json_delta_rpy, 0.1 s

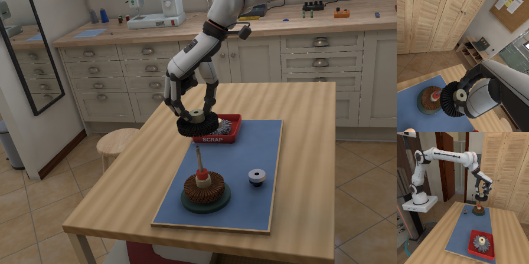R 761 -89 1116, 0 -1 -100, 93 37 -1, 31, tips 22 42 176, 34 93 178, 9 94 178, -14 60 80, -31 59 72. Camera 558 783 1558, 20 -85 -49, -98 -15 -14

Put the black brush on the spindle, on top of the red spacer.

{"arm": {"position": {"x": 0.3, "y": 14.6, "z": -4.1}, "grip": 0.12}}
